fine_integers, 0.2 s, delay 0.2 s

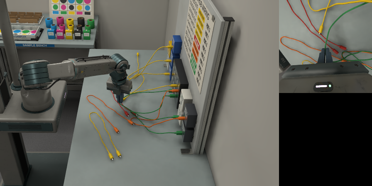R 482 -80 64, 4 13 -99, 94 -33 0, 3. Base. Camera 494 -1257 968, 5 81 -59, 100 -3 4
48208,-7959,6366,-24900,-17709,-1711,284,0,0,0

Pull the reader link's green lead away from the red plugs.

52683,-13995,7248,-24905,-17681,-1687,0,-8,0,-1
